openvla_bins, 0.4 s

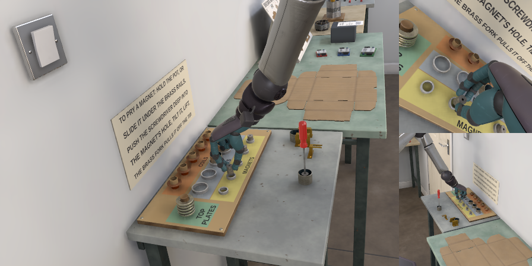R 74 78 981, 15 88 44, -92 -3 39, 9, tips 16 33 124, 24 57 126, 6 57 125, -10 42 59, -22 40 54. Base. Camera 554, -15 -88 -44

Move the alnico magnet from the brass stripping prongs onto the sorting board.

130 132 129 121 136 114 0 127 127 128 128 129 128 128 129 128 128 127 130 128 128 130 128 128 128
